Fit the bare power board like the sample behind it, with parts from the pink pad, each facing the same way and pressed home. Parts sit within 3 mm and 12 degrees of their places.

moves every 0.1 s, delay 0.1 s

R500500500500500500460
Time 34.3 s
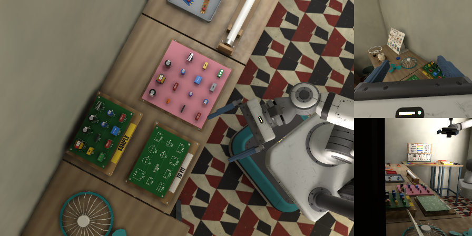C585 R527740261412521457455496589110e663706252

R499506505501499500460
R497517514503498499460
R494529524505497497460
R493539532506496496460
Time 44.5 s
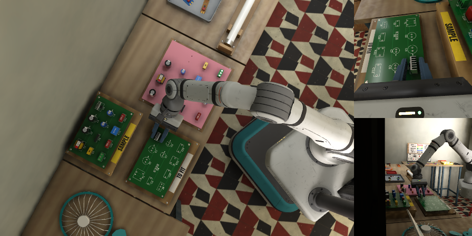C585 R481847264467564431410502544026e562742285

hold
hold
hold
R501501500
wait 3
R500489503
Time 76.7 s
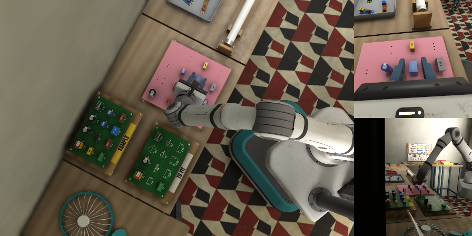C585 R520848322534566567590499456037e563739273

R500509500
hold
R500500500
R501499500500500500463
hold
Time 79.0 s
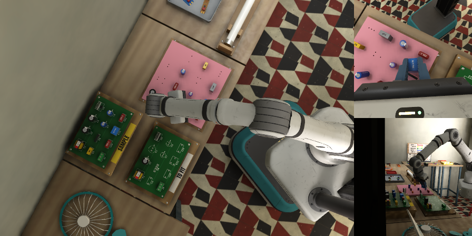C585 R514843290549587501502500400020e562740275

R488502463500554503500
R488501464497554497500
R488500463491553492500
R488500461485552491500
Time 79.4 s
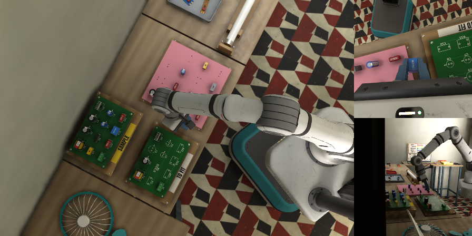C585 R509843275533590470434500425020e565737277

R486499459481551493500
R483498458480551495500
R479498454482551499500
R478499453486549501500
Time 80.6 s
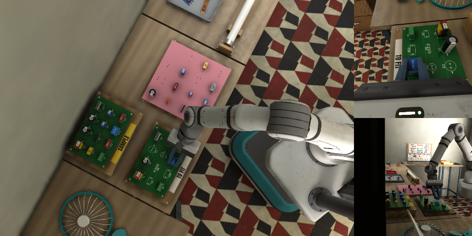C585 R496845242466566433411500545020e570731272

R500502501
R499505501
R499506500
R500507500
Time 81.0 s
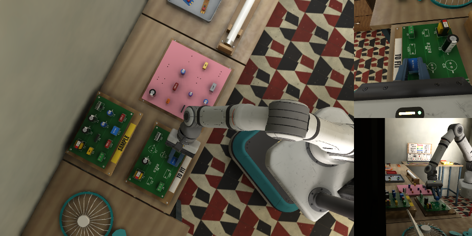C585 R496847242466566432410500545020e569732273

R499509499
R499513498
R498515497
R498517496
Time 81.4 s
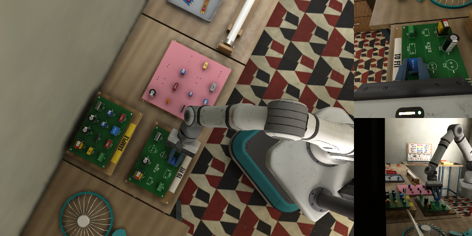C585 R496847242466565432411499545020e568733273

R497518496
R497516496
R498511497
R499506499
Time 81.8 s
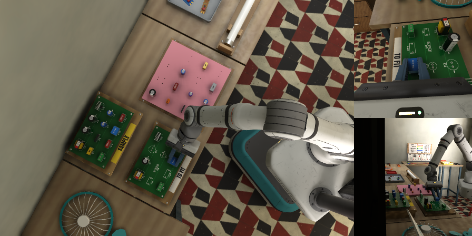C585 R496848242466564432410500545020e567733273

R500503500
R500500500
hold
hold
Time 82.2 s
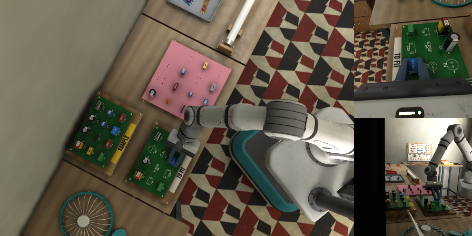C585 R496848242466565432411500545020e568733273

R500499501501500500510
hold
R500500501
hold
hold
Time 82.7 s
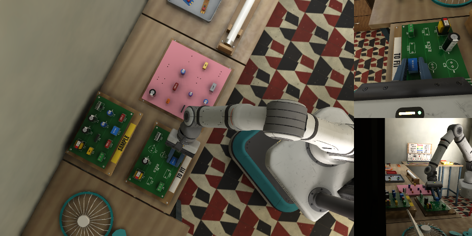C585 R496848242466565432411500545029e568733273

R500500499
hold
hold
hold
R505492508
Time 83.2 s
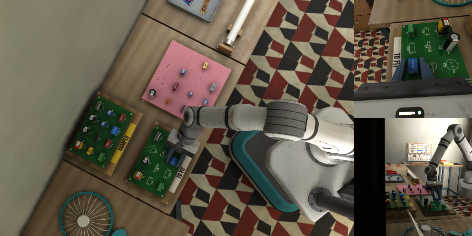C585 R496848242466566433411499545030e568733273

R510485518
R518485533
R525492544
R528496551501500499500
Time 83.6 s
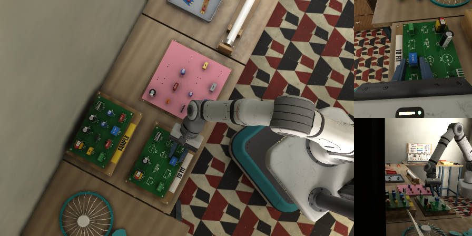C585 R500844249466566433411499545030e573729276

R530496553
R529496552
R529497550
R523502542
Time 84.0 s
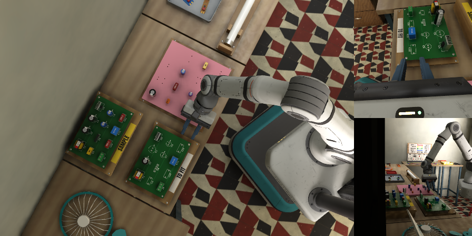C585 R511842270466566433411499545030e580726288

R517506531501500500500
R509506517
hold
hold
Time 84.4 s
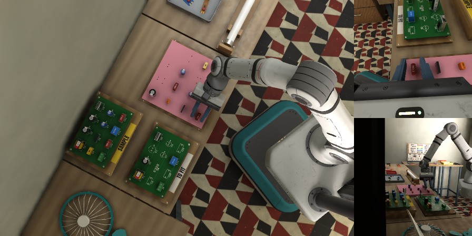C585 R518843284466567434411499545030e583727295

hold
hold
R500508500
R501516500
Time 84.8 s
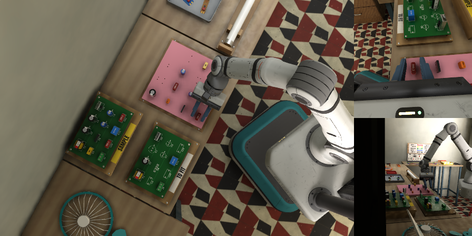C585 R518843284466567434411499545030e583727295

R501519501
R500515501
R500509500
hold
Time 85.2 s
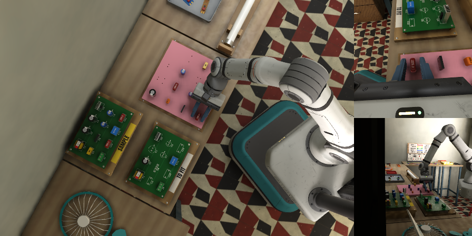C585 R518850284466567434411499545030e580731298

hold
R500499500500500500470
hold
R500500500
hold
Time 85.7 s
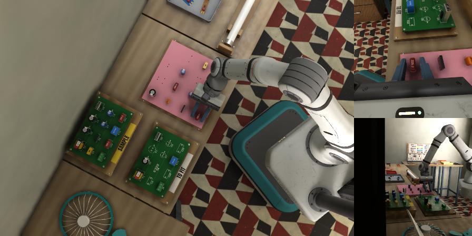C585 R518850284466567434411499545029e579731298

hold
hold
hold
hold
R500494500
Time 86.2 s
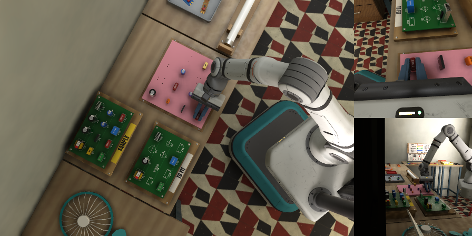C585 R518851284466567434411499545012e579731298

R499488498
R493482488
R486481475
R479486462
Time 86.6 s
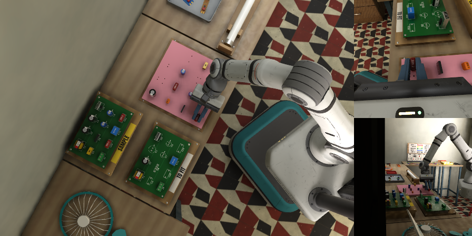C585 R517845281466567434411499545012e581729296

R475493455
R472497452
R473499453500500500500
R480503464
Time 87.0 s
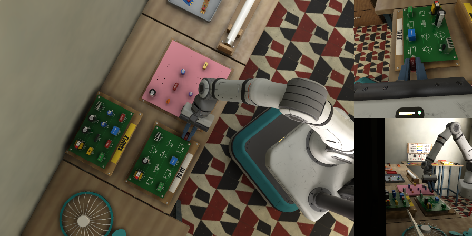C585 R507843263466567434411499545012e578727285

R487507476
R494507490
R498505497
hold
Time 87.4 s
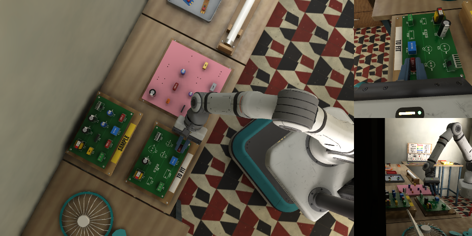C585 R502845254466567434411499545012e574729279

hold
hold
R501502500
R501504500
R500506500
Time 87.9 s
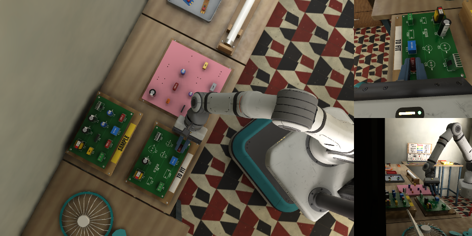C585 R502846254466567434411499545012e573729279

R500506500
R499508499
R499512498
R498514497
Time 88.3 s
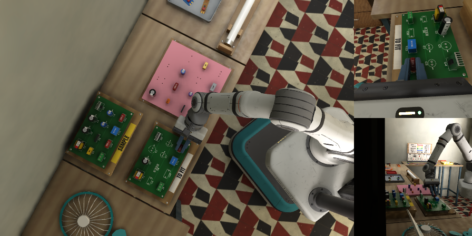C585 R502847254466567434411499545012e572731279

R498515496
R498514496
hold
R499510497
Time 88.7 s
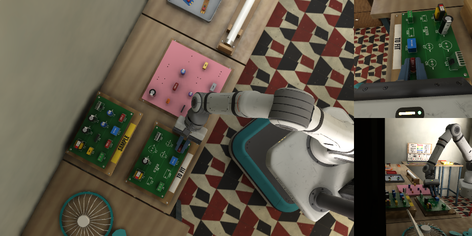C585 R502848254466566433411499545012e571731280

R499505499
R500502500
R500500500
R500499500
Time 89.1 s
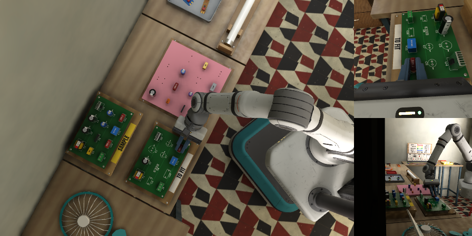C585 R502848254466566433411499545012e571731280

hold
hold
R500499500500500500510
hold
hold
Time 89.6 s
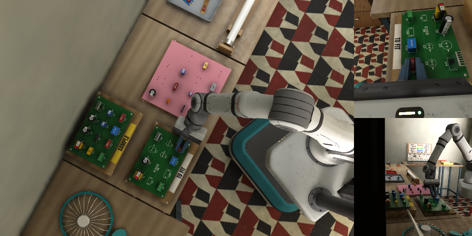C585 R502848254466567434411499545012e572731279

hold
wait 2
R501501500
hold
hold
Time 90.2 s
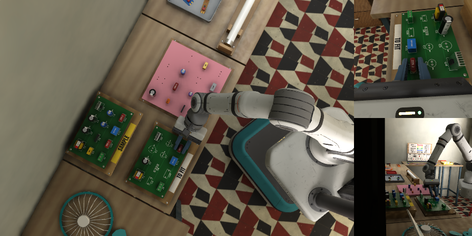C585 R502848254466567434411499545022e572731279

hold
R503492505501500499500
R506485512502500499512
R514484525505500498500
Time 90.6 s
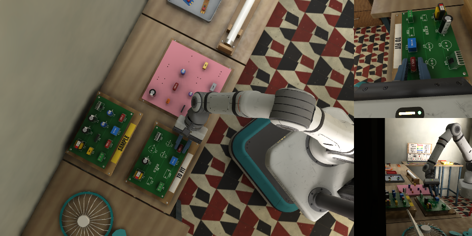C585 R503846255467568434411500545022e572730279

R521491537508500496500
R524494545511500494500
R526495547513500493500
R526496547515500492500
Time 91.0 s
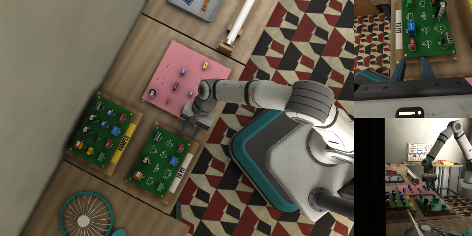C585 R511842271471577443411499545034e581724283

R526495547515500492500
R526495547513500493500
R525495544511500494500
R520500536508500495500
